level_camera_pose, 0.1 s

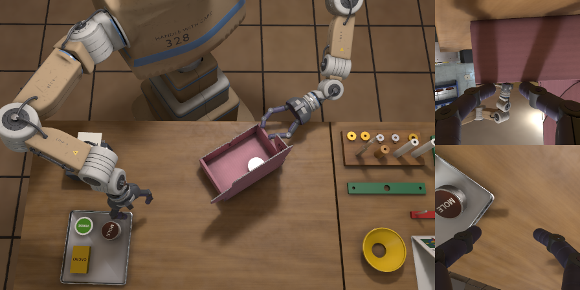R -238 1205 189, 11 98 -14, 83 -1 56, 63, tips 0 -40 146, 0 39 147. L 167 1220 442, -83 20 -51, 52 -1 -85, 27, tips 0 22 145, 0 -22 146. Base. Camera 2103, 0 95 31, 100 0 0
R441801297511598486583499556063t500500500i500500500 L542805361417520449552499415027t500500500i500500500 B500500500

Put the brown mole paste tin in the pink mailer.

R430804291507599489584500555063t500499500 L542806361417521448553500415027i500501500
